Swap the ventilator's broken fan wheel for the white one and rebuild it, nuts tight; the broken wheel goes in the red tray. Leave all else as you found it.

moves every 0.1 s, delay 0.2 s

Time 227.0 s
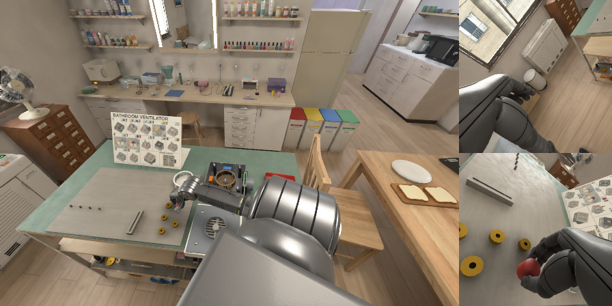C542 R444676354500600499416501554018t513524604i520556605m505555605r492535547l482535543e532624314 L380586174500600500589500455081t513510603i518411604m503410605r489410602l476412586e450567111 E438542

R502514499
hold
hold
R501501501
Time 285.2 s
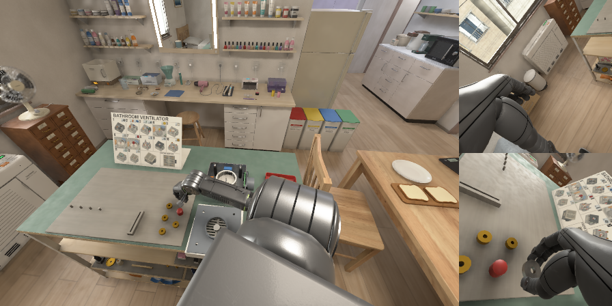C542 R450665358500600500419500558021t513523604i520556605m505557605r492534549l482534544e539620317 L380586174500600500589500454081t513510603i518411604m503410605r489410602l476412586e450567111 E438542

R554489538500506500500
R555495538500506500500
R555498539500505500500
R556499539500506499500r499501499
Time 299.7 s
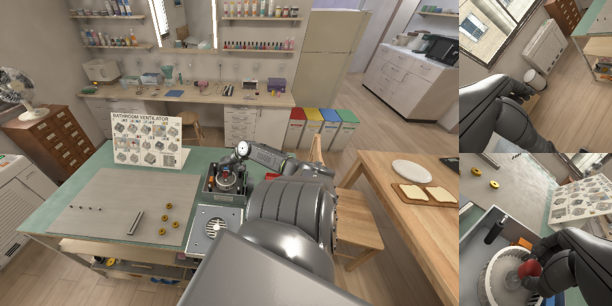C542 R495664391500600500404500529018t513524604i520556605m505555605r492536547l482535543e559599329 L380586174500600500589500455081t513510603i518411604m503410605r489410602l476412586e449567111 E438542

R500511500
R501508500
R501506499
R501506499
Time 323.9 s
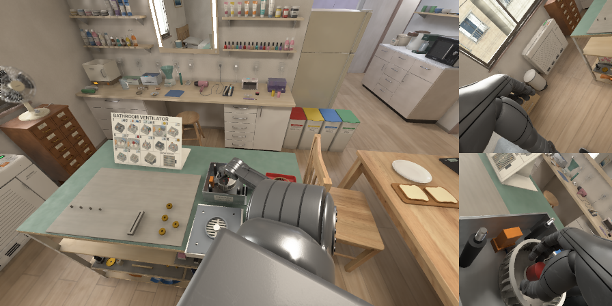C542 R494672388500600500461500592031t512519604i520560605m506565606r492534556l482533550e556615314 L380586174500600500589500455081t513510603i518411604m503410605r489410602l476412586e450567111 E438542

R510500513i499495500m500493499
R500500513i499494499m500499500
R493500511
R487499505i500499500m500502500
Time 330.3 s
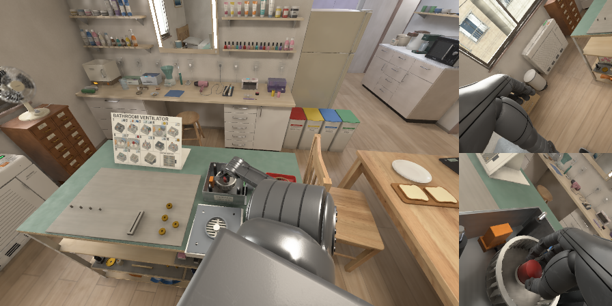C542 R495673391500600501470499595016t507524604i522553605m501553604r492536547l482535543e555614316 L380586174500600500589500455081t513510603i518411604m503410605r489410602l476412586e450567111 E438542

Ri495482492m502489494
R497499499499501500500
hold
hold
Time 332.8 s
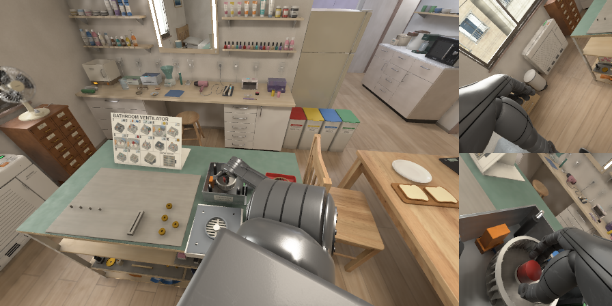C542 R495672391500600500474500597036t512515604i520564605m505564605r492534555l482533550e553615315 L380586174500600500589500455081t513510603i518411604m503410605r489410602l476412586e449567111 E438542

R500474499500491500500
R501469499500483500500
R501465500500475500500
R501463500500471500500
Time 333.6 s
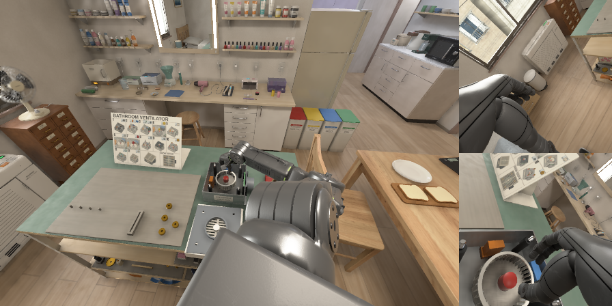C542 R495654391501600501442500581036t512515604i520564605m505564605r492534555l482533550e564603322 L380586174500600500589500454081t513510603i518411604m503410605r489410602l476412586e449567111 E438542

hold
R500497500499498500500
hold
hold
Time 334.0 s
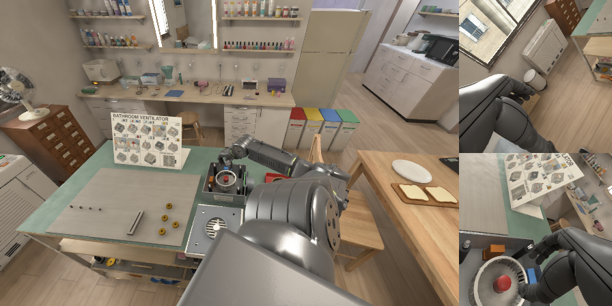C542 R495650391500600501432500573036t512515604i520564605m505564605r492534555l482533550e567597325 L380586174500600500589500455081t513510603i518411604m503410605r489410602l476412586e449567111 E438542

R501500499
Rt500499501i500502500
Rt500488501i500515499m500508500r500500503l500500501
Rt500472498i499531494m499524497r499508525l500500513
Rt500462489i498537488m499534492r497538541l497516533
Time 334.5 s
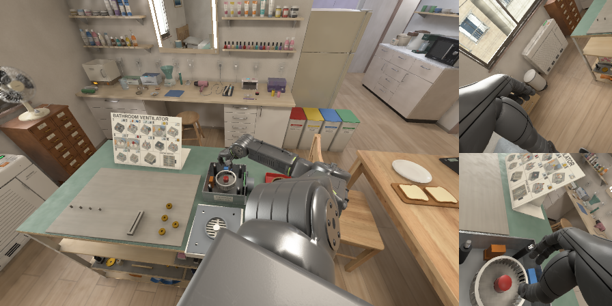C542 R495650391501600500432500573038t512514605i520565605m505564605r492534556l482533550e567596325 L380586174500600500589500455081t513510603i518411604m503410605r489410602l476412586e449567111 E438542

Rt500466484i498531486m498536487r495570529l493552532
Rm499523490r499564509l491568509
Rm499514492l494556487
Ri500502498r502516493l499524485
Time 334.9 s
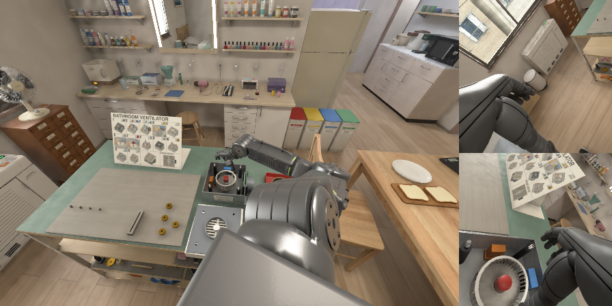C542 R495650391501600500432500573080t512471592i518608592m504605595r488594596l476578588e567596325 L380586174500600500589500455081t513510603i518411604m503410605r489410602l476412586e449567111 E438542

Rr501509495l501508492
R500500496t500505504i500495504m500494504r500498503l502497503
R499501489501502501500t500510508i500490508m500489508r500496504l501498503
R497503479501504501500t500507506i500499501m500499500r500495504
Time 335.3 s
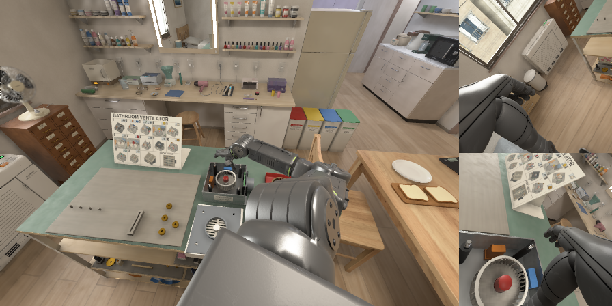C542 R495650391501600500432500573080t512470590i518609591m503610592r490609589l475603572e567596325 L380586174500600500589500455081t513510603i518411604m503410605r489410602l476412586e449567111 E438542

R495505468501507501500t500510505i499495502m500498500r500496503l501497503e507513480
R493507457500508500500t500499499i500496503m500496503r500495503l501496503e507518474
R491509448500510500500i500496503m500497503r500496503l501497503e505523467
R491510442500511500500t500498499i500497502m500497503
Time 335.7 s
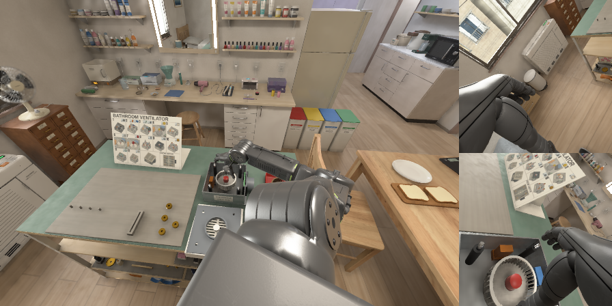C542 R493651382500600501436499577080t512480597i517602596m503604596r490602595l476598578e569600319 L380586174500600500589500455081t513510603i518411604m503410605r489410602l476412586e449567111 E438542

R490510439501512501500t500501502m500498502
R489511437501512501500t500504503i500497502m500498501
R489512437501512501500t501516506i500490504m500495501
R489513438500512501500t500502500i500501499m500499500
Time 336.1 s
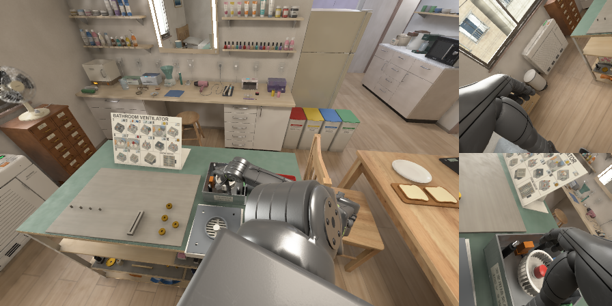C542 R491654365500600502445498584080t512478597i518599598m504600599r490600596l476597579e569607309 L380586174500600500589500455081t513510603i518411604m503410605r489410602l476412586e449567111 E438542

R490516439500512501500t500497499i500503499
R490517444500511501500i500506498m500502500e488520450
R492517451500510500500e488515455
R493515460500508500500t500499499e490510463
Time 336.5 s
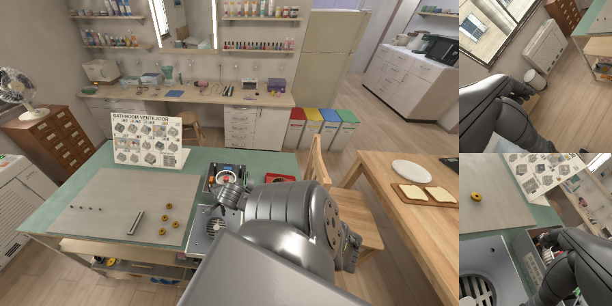C542 R488659345499600503458497591080t512482599i518598598m504599599r490600596l477597579e567617292 L380586174500600500589500455081t513510603i518411604m503410605r489410602l476412586e449567111 E438542

R495512470500506500500
R497508480500504500500
hold
hold
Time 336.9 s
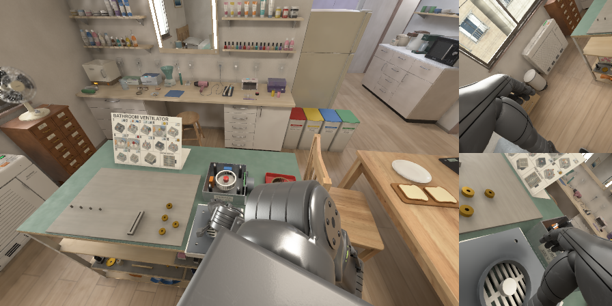C542 R485664331499600504467496594080t513480598i518599598m504600599r490600596l477597579e563621277 L380586174500600500589500455081t513510603i518411604m503410605r489410602l476412586e449567112 E438542

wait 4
R501501501
hold
hold
hold
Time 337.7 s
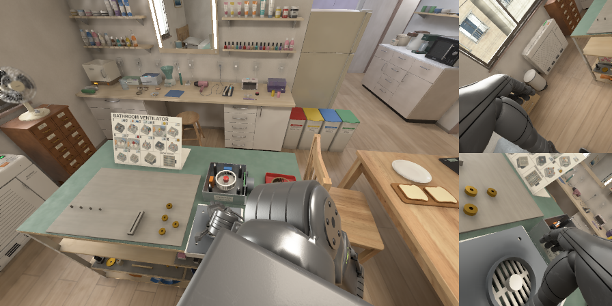C542 R485664330499600504467496594080t513480598i518599598m504600599r490600596l477597579e563621276 L380586174500600500589500455081t513510603i518411604m503410605r489410602l476412586e449567112 E438542

R501506501
R501512502
R501520502499500501500
R502525502
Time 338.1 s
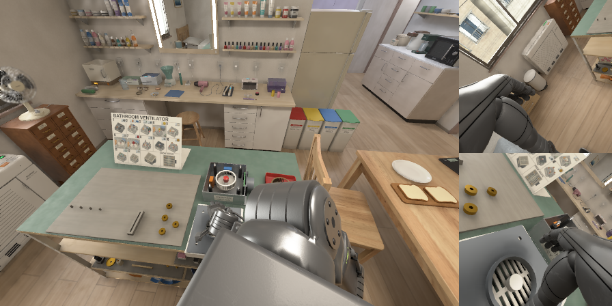C542 R485666331499600504467497594080t513480598i518599598m504600599r490600596l477597579e563621276 L380586174500600500589500455081t513510603i518411604m503410605r489410602l476412586e449567112 E438542

R502526501
R502523501e500501504
R501519501e500500507
R501515501e500500506
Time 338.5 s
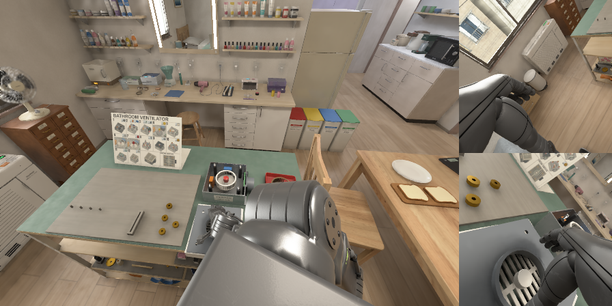C542 R486673331499600503467497594080t513480598i518599598m504600599r490600596l477597579e562622275 L380586174500600500589500455081t513510603i518411604m503410605r489410602l476412586e449567112 E438542

R501510501e499500502
Re499501500
hold
hold
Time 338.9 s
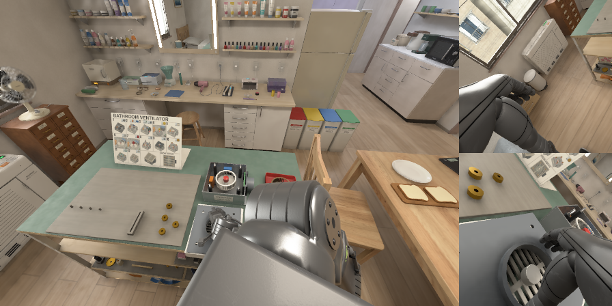C542 R486678331499600503467497594080t513480598i518599598m504600599r490600596l477597579e562622277 L380586174500600500589500455081t513510603i518411604m503410605r489410602l476412586e449567111 E438542

hold
Rt500502501i500497502m500498502r500497502l500497502
Rt500505502i500494503m500496503r500494503l500495504
Ri500494503m500495503r500494503
Rt500503502i500495503m500495503r500495503l500495504
Ri500497502m500495503r500496503l500495503
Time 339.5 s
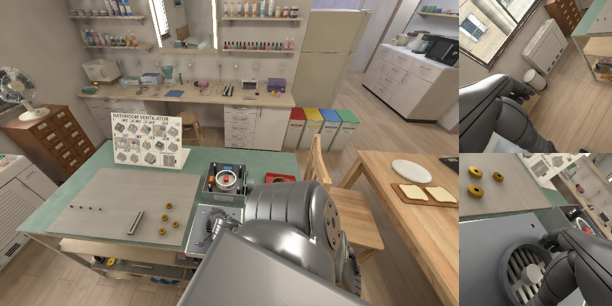C542 R486678331499600503467497594080t513483599i518595600m504597601r490596599l477593582e562622277 L380586174500600500589500455081t513510603i518411604m503410605r489410602l476412586e449567112 E438542

Ri500496503m500495503r500496502l500495503
Rt500502501i500495502m500495501r500495501l500496503
Rt500505503m500494501r500494501l500499501
Ri500501500m500494501r500495500
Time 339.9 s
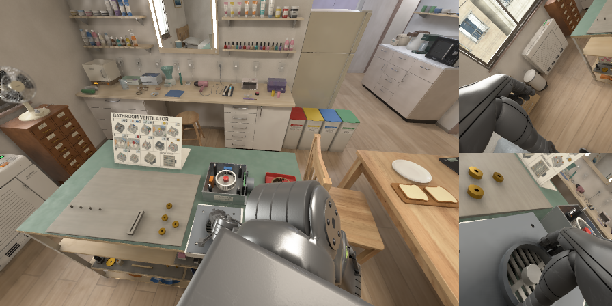C542 R486678331499600503467497594080t513484601i517591603m503593604r490592602l477588585e562622277 L380586174500600500589500455081t513510603i518411604m503410605r489410602l476412586e449567112 E438542

Rt500500499m500496501r500494500l500499501
Rt500504501i500499500m500501500r499500500l500498501
Rt500518504i500492502m500497500r500499501
Rt500533505i500485503m500493501
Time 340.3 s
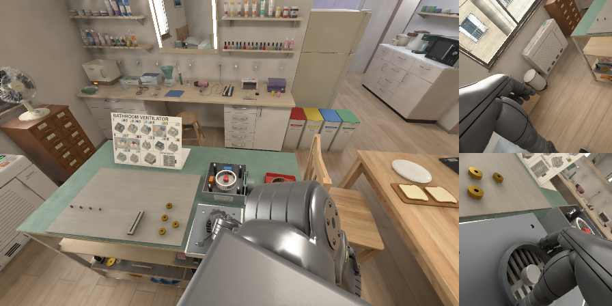C542 R486678331499600503467497594080t513485601i518592603m503589605r490586602l476587586e562622277 L380586174500600500589500455081t513510603i518411604m503410605r489410602l476412586e449567112 E438542

Rt501542503i499481504m500489501r500493501
R500500501i499481504m500488501
R500495501i499480504
R500488502r501492501
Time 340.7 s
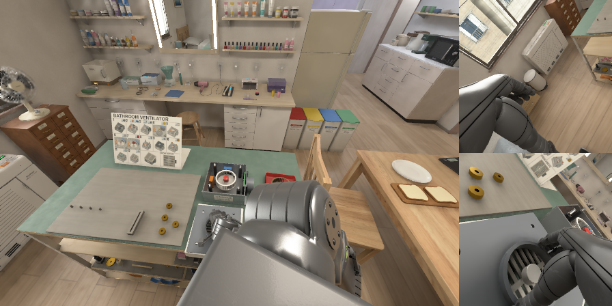C542 R486678331499600503467497594080t513489603i518589604m503590605r489587602l477583588e562622277 L380586174500600500589500455081t513510603i518411604m503410605r489410602l476412586e449567112 E438542

R501480502t500539502
R501474502
R502466505
R503460512e505496516
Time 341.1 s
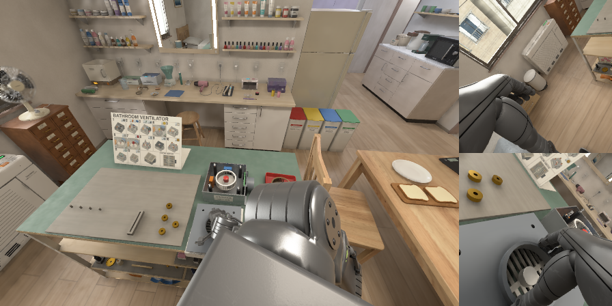C542 R486675331499600502467497594080t513489603i518589604m503590605r489587602l477583588e563621277 L380586174500600500589500455081t513510603i518411604m503410605r489410602l476412586e449567111 E438542

R505460528500501500500e504495528
R507465544t498539502e502495538
R509477559e500494544
R510487567500501500500e498493545
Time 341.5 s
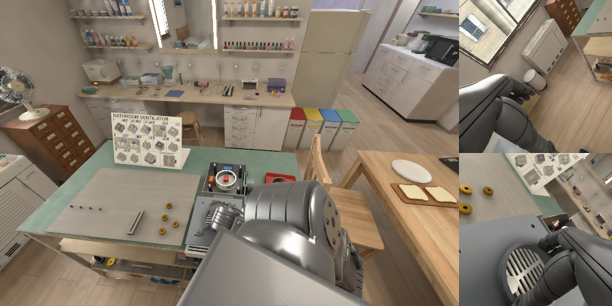C542 R486663335499600503468497595080t513489603i518589604m503590605r489586602l477584588e564620281 L380586174500600500589500455081t513510603i518411604m503410605r489410602l476412586e449567112 E438542

R511495571e496492544
R512497572501501500500e494491543
R512498572e492490542
R512498571501501500500e491489541
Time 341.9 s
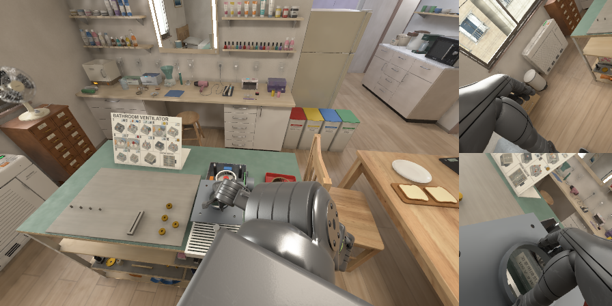C542 R489658354499600502468498595080t512489603i518589604m503590605r489587602l477584588e564618295 L380586174500600500589500454081t513510603i518411604m503410605r489410602l476412586e450567111 E438542

R511498566e490489538
R511498558501502500500e489489533
R509499545
R507499532t498538502m502487502r502491502
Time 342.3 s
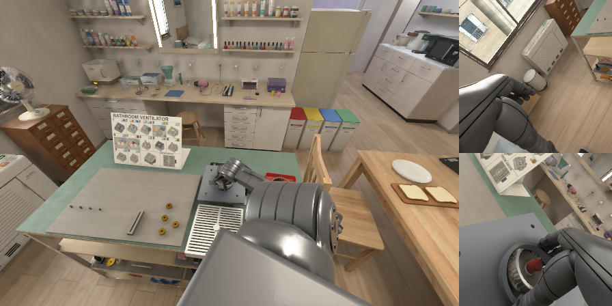C542 R492658380499600502469498595080t512489603i518589604m503590605r489587602l477584588e560614312 L380586174500600500589500455081t513510603i518411604m503410605r489410602l476412586e449567111 E438542

R504499519
hold
hold
Ri498481503m500487501r501492501
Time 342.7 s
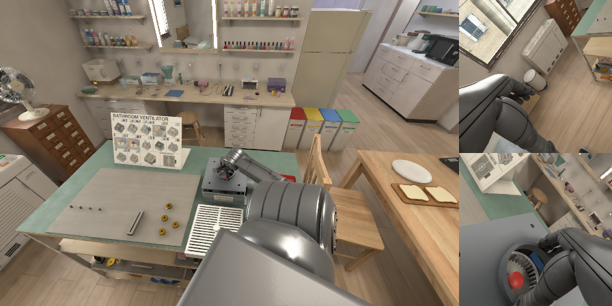C542 R494658390499600502470498595080t512489603i518589604m504590605r490587602l477584588e558612316 L380586174500600500589500455081t513510603i518411604m503410605r489410602l476412586e450567111 E438542

hold
hold
Rt500538503
hold
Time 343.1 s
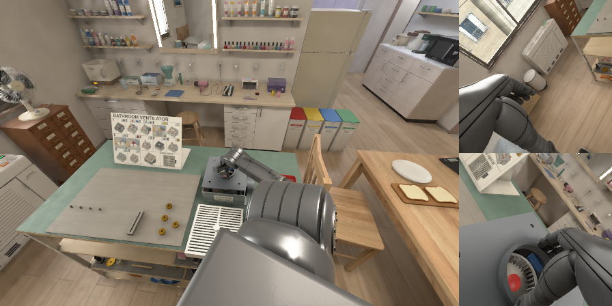C542 R494658391499600503470497595080t511489603i518589604m503590605r490587602l477584588e557612316 L380586174500600500589500455081t513510603i518411604m503410605r489410602l476412586e450567111 E438542

R501499498
hold
hold
Rt501538503m501488501
hold
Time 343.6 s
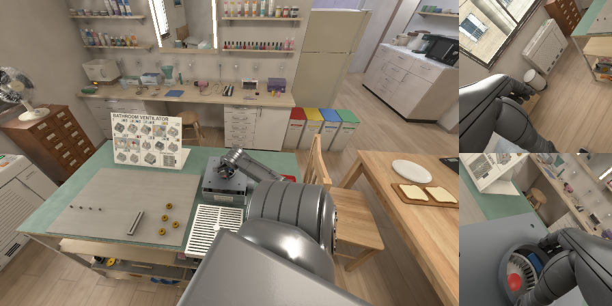C542 R494658391499600503470497595080t511488603i518589604m503589605r490587602l477584588e558612316 L380586174500600500589500455081t513510603i518411604m503410605r489410602l476412586e449567111 E438542

hold
R500503499499500500500
R500507499498501500500
R500509499
R500508499498501500500
R501507499
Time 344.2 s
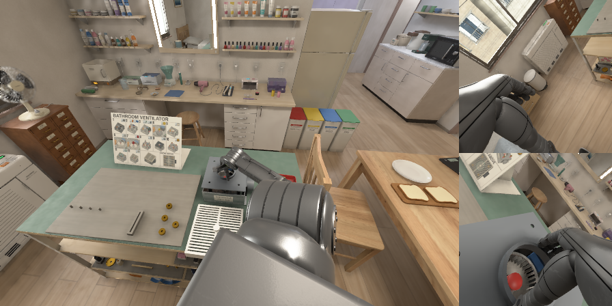C542 R494659390499600502471498596080t512488603i518589604m503589605r490587602l477584588e557613316 L380586174500600500589500455081t513510603i518411604m503410605r489410602l476412586e449567111 E438542

R501505499
R501504499
hold
hold
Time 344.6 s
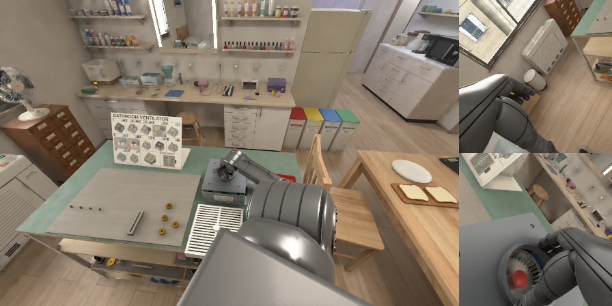C542 R494662390499600500471500596080t512488603i518589604m503589605r490587602l477584588e556613316 L380586174500600500589500455081t513510603i518411604m503410605r489410602l476412586e450567111 E438542

Rt501537503i498481504r501491502
hold
hold
R501504500r501492501
R500509499
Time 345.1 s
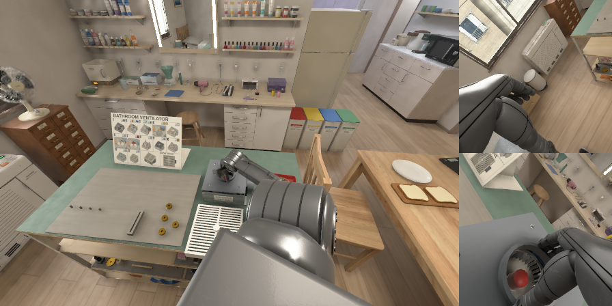C542 R494662390499600500471500596080t512488603i518589604m503589605r490586603l477584588e556613316 L380586174500600500589500455081t513510603i518411604m503410605r489410602l476412586e449567111 E438542

R500511499
R501510499
hold
hold
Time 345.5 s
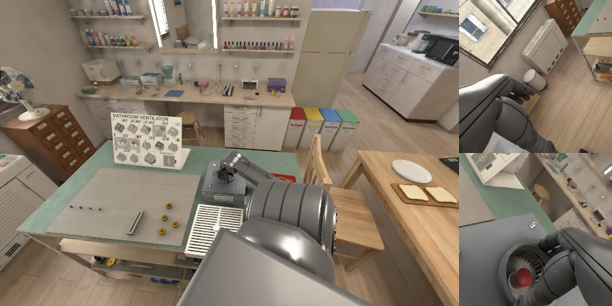C542 R494666390499600500471500596080t512488603i518589604m503589605r490586602l477584588e555614315 L380586174500600500589500455081t513510603i518411604m503410605r489410602l476412586e449567111 E438542

hold
R500501499t501527504i498485503m500491501r501494501
Rt500509502i499495501m500497500r500498500l500501500
Rt500499500i500501500m500501500r500501500
Rt500499499i500501499r500501500
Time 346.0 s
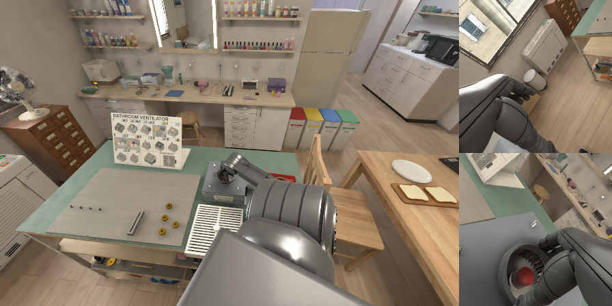C542 R494666390499600500471499596080t512488603i517589604m503589605r490587602l477584588e555615315 L380586174500600500589500455081t513510603i518411604m503410605r489410602l476412586e449567111 E438542

Rt500498499i500501499m500502499r500502500l500502499
R501500500t500499499i500502499m500502499r500502500l500502499
Rt501496497i500507495m500506496r500507497l500505497
Rt501493496i500510492m500508495r500510495l500509494
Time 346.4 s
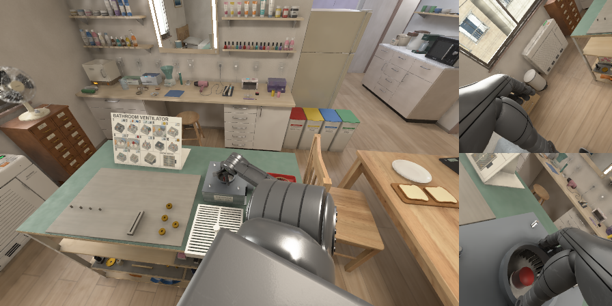C542 R494666390499600500471499596080t512485601i517592603m503592604r489589602l477586587e555615315 L380586174500600500589500455081t513510603i518411604m503410605r489410602l476412586e450567111 E438542

Rt501495497i500510491r500509495
Rt500497499i500504496
Ri501500500l500504497
Rt500500499
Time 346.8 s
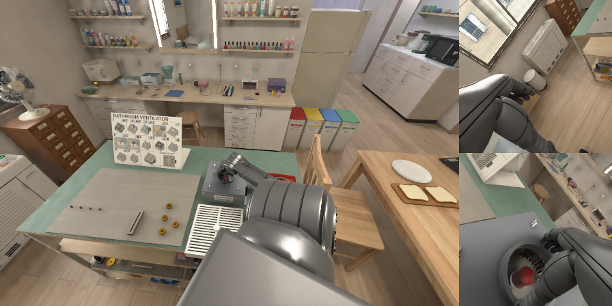C542 R494666390499600500471500596080t513479599i517601596m503599599r489599597l476594581e555615315 L380586174500600500589500455081t513510603i518411604m503410605r489410602l476412586e449567111 E438542

Ri500498502
hold
hold
R501494499
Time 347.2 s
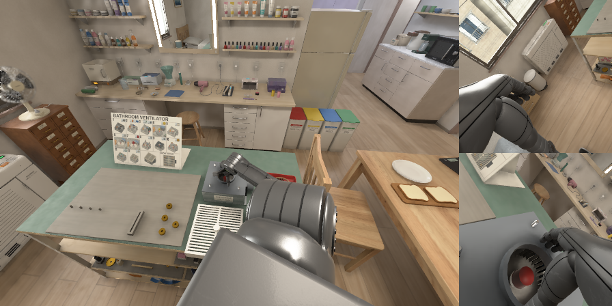C542 R494666390499600500471500596080t513480598i518599598m503600599r489600596l476597579e555615315 L380586174500600500589500455081t513510603i518411604m503410605r489410602l476412586e450567111 E438542

R501488499
R500482499
R500478500
R501474500
R501472500
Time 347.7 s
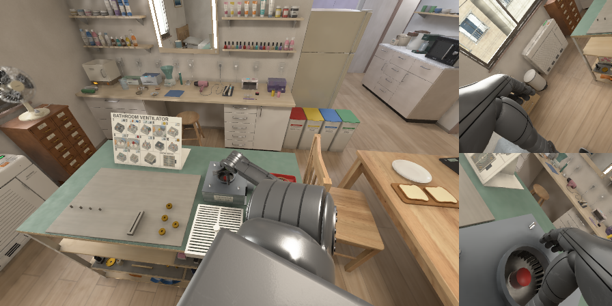C542 R494664390499600500471500596080t513480598i518599598m503600599r489600596l476597579e556614316 L380586174500600500589500455081t513510603i518411604m503410605r489410602l476412586e450567111 E438542

R501475500
R501480500
R501487500
hold
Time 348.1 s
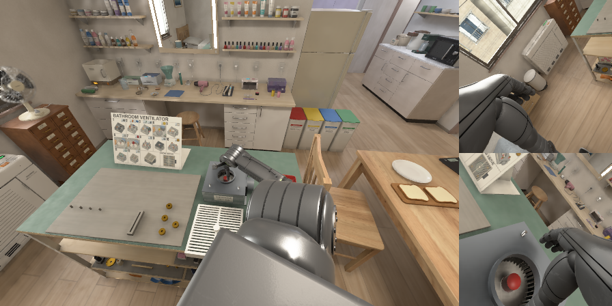C542 R494654390499600500471500596080t513480598i518599598m503600599r489600596l476597579e558611317 L380586174500600500589500455081t513510603i518411604m503410605r489410602l476412586e449567111 E438542

hold
hold
hold
hold
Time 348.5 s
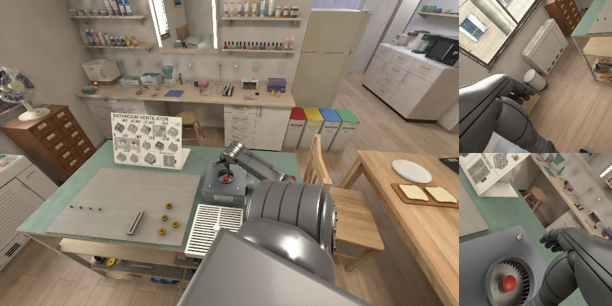C542 R494652390499600500471500596080t513480598i518599598m503600599r489600596l476597579e558611318 L380586174500600500589500455081t513510603i518411604m503410605r489410602l476412586e449567111 E438542

Rt500502502i501497502m501498501r500493502l500499501
Rt503505503i502494504m501495503r500465502l501482509
Rt500508505i502491505m502492505r501439481l504452506
Rt500508504m502492505r502446463l505440483
Ri501495502m501494503r501470462l504457463
Rt499503501r500493478l502483468
